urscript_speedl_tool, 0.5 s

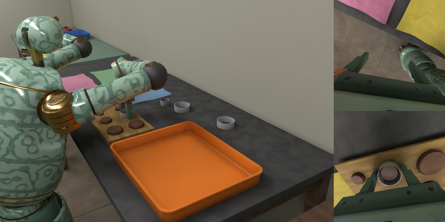R -199 571 1241, 1 100 0, 48 0 -87, 66. L -683 473 1488, 0 100 0, 64 0 -77, 110. Base. Camera 606, -2 41 91, 100 4 0

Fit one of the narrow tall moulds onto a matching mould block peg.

speedl(in_tool([0.011, -0.002, -0.101, 0.01, 0.02, -0.02]), a=5) # right
rq_move(102) # right
speedl(in_tool([0.000, 0.000, 0.000, 0.00, 0.00, 0.00]), a=5) # left
rq_move(0) # left
set_base([0.000, 0.000, 0.000])
